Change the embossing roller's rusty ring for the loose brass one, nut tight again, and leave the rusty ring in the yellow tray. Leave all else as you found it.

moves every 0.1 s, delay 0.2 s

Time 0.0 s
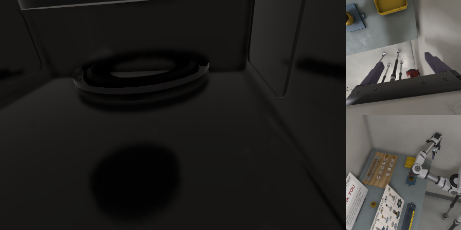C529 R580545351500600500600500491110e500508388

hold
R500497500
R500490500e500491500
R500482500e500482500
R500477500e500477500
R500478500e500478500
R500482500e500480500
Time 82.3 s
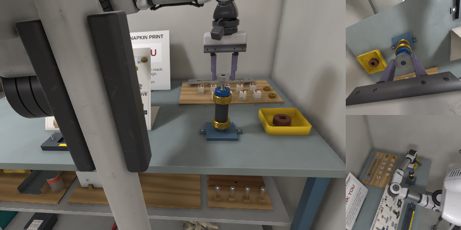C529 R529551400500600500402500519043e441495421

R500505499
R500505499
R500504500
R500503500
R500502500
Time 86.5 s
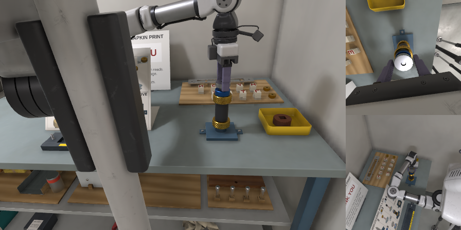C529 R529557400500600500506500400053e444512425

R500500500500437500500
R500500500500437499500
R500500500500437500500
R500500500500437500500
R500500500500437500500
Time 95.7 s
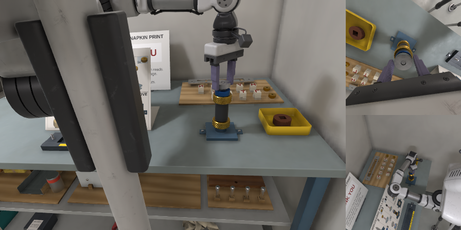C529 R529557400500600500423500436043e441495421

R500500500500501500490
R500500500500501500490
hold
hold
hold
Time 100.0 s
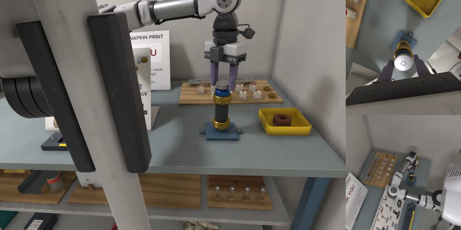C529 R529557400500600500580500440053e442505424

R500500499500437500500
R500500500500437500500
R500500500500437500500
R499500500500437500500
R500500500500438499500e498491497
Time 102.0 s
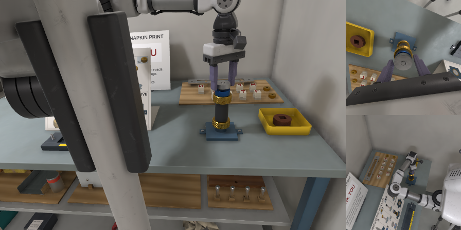C529 R529557400500600500419500441053e441496421

R500500500500499500460
R500500500500500500490
R500500500500500500490
R500500500500500500490
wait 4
R500500500500525500500
R500500500500550500500
R500500500500563500500e502522507
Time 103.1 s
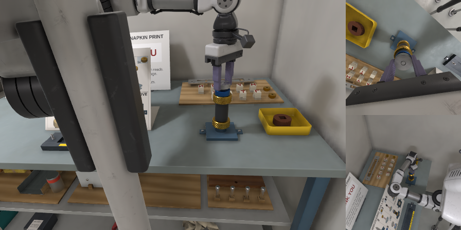C529 R529557400500600500423500436042e441496422

R500500500500563500500
R500500500500563500500
R500500500500563500500
R500500500500564500500
R500500500500564500500
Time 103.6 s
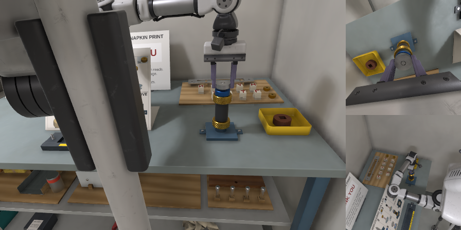C529 R529557400500600500404500529042e442504424

R500500500500563500500e502517503
R500500500500563500500
R500500500500563500500
R500500500500563500500e499498500
R500500501501563500500
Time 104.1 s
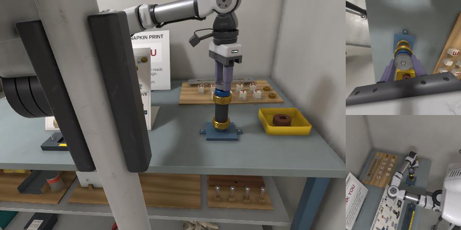C529 R529557400500600500496500600042e444513426

R500500501501564500500
R500500501501564500500e500506501
R500500501501563500500e498492499
R500500501501563500500
R500500501501563500500
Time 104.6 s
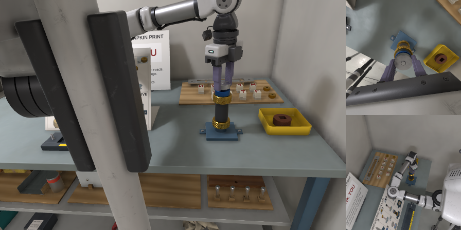C529 R529557399500600500588501547042e444512425

R500500501501563499500e500508501
R500500501500563499500e498494499
R500500501500564499500
R500500501500564499500
R500500501500563499500
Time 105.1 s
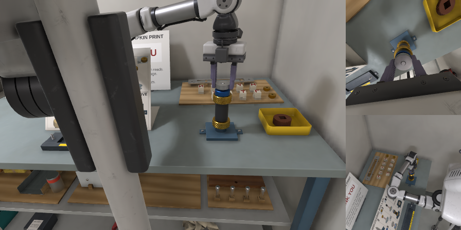C529 R529557399499600500581500441042e444512425

R501500501500559499511
R501500501500539499500
hold
hold
hold
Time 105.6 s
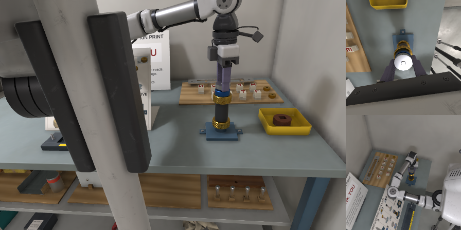C529 R529557400499600500504500400049e444516426

R500500499500500500500
hold
hold
hold
R499500500500475500500
R500500500500450500500
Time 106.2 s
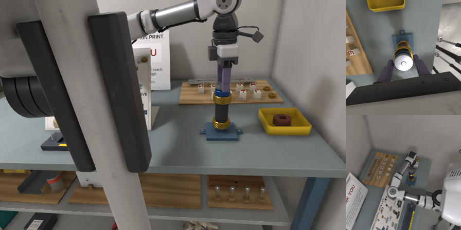C529 R529558400500600500504500400053e444516426

R500499500500438500500
R500499500500437500500
R500500500500437500500
R500501500500437500500
R500500500500437499500
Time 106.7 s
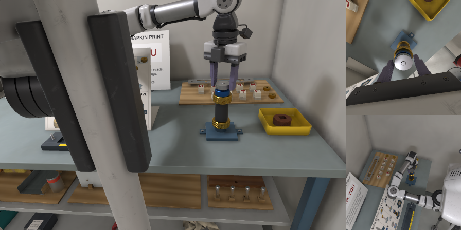C529 R529557400499600500586501449053e443510425

R500500500500437499500
R500500500499437499500
R500500500499437500500
R500500500499437500500
R500499500500437500500
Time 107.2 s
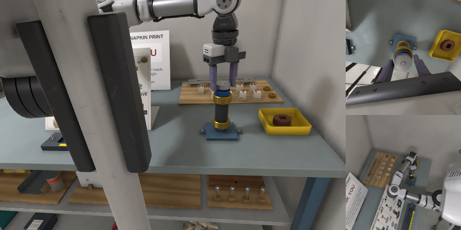C529 R529558400500600500583500555053e442502423

R500500500500437500500
R500500500500437500500e500488496
R500500500500438500500e499502501
R500500500500438500500
R500500500500437500500e500503501
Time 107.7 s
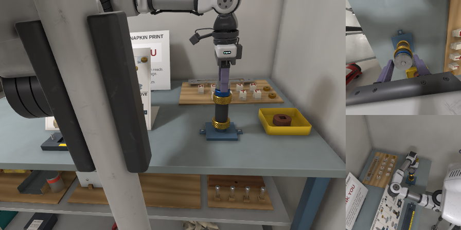C529 R529557400500600500487500599053e441496422

R500500500500437500500e499500500
R500500500500437499500e499501500
R500500500500437500500e499499500
R500500500500437500500e500498500
R500500500500437500500e500502501
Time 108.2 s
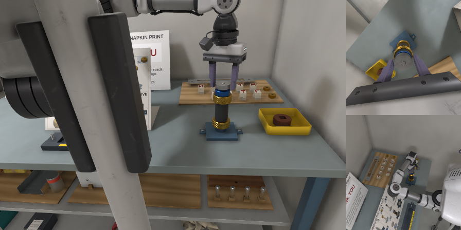C529 R529557400500600500405500532053e441496422

R500500500500437500500e498499500
R500500500500441500460
R500500500500460500460
R500500500500482500460
R500500500500496500460
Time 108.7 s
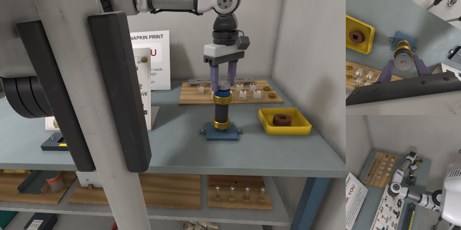C529 R529557400500600500422500438050e441493421

R500500501500499500490
R500500501500500500490
R500500501500500500490
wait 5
R500500501500525500500
R500500501500550500500
R500500501500563500500
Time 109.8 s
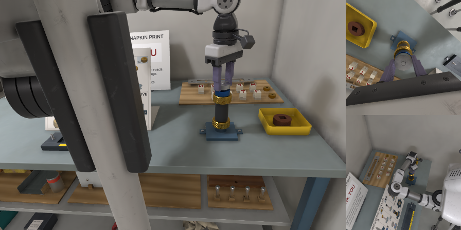C529 R529557399500600500423500436043e441494421

R500500501500563500500e502522507
R500500501500564500500
R500500501500564500500
R500500501500564500500
R500500501501564500500
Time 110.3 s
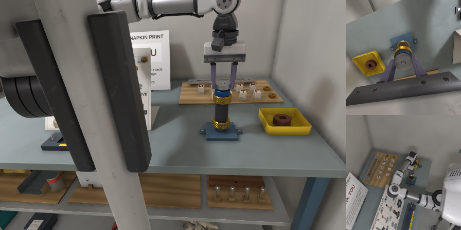C529 R529558399500600500408500539043e442503424

R500500501501564500500
R501500501501563500500e503517503
R501500501501563500500
R501500501501563500500
R500500501501563500500
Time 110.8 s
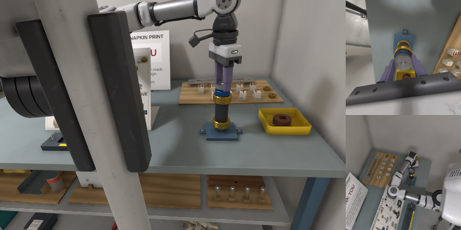C529 R529558399500600500495500600043e443511425

R500500500501563500500e498496500
R500500500501564500500
R500500500501564500500
R500500500501563499500e500508501
R500500500500563499500e498494499
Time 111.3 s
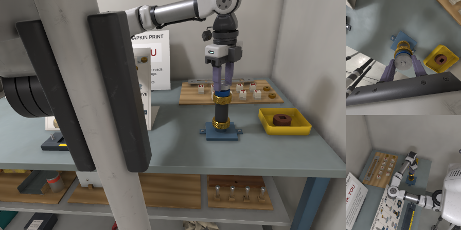C529 R529558400499600500588501548043e444513426

R500500500500562499500
R500500500500559499500
R500500500500553499500
R500500500500545499500e498498500
R500500500500537499500e495489499
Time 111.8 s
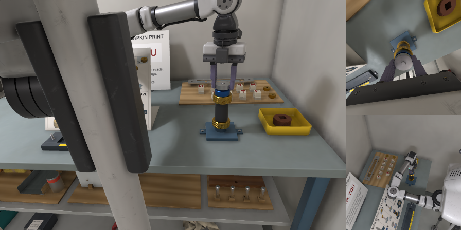C529 R529558400499600500584501445043e444514426

R500500500500530499500
R500500500500524500500
R500500500500518500500
R500500500500513500500
R500500501500510500500
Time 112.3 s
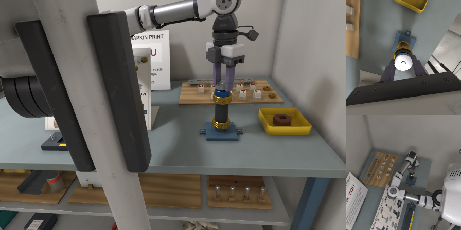C529 R529558400500600500543500409042e443512425

R500500501500507500500
hold
hold
R500500500500503500528
hold
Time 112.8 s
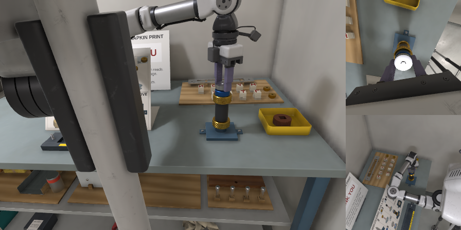C529 R529558400500600500534500406042e443513426

hold
hold
hold
hold
R500498500
R500487500
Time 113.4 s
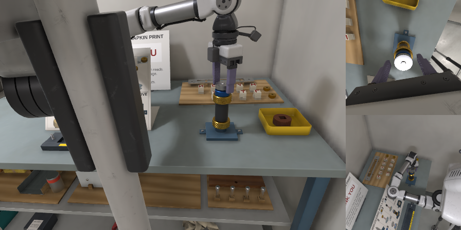C529 R529558400500600500532500405070e443513426

R499475500
R495464497e496469494
R489459493e490460491
R478464485e482468492
R469475478
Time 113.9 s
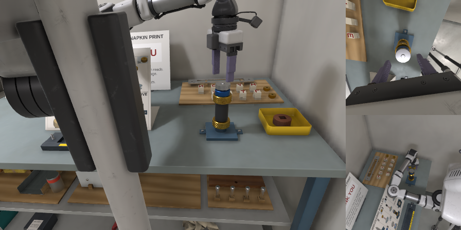C529 R527544398500600500532500405070e442502423

R469486479
R477492484
R487497491
hold
hold
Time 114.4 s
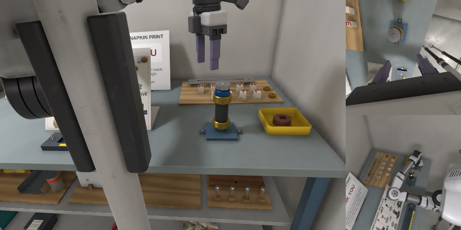C529 R515536390500600500532500405070e433497422

hold
hold
hold
hold
hold
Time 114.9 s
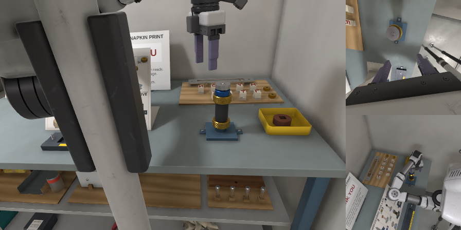C529 R515536389500600500532500405070e432497422

hold
hold
hold
hold
hold
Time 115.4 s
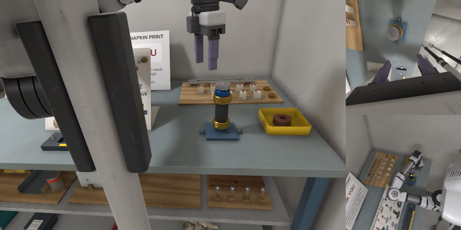C529 R515536389500600500532500405070e432497422

done
